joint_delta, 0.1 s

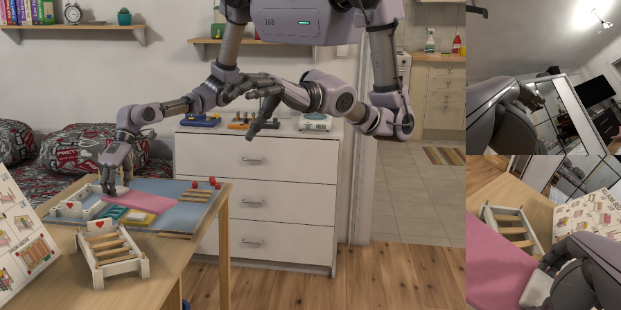R joints -10 23 98 37 -53 -24, 415 -357 152, 0 0 -100, 93 37 0, 50, tips 16 14 124, 23 78 125, 5 78 125, -12 43 55, -28 40 51. L joints -17 6 137 22 -26 -4, 476 232 478, 80 -27 -54, -56 -1 -83, 96, tips 15 12 123, 26 -105 124, 5 -106 125, -16 -106 122, -40 -102 103. Torso joints 659. Base. Camera 1130 936 679, -65 -71 -28, -74 67 0

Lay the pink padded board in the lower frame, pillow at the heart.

R533432479369500608485t504540488i498479496m500480494r500500500l500500500 L500502500500500502500 B500500500
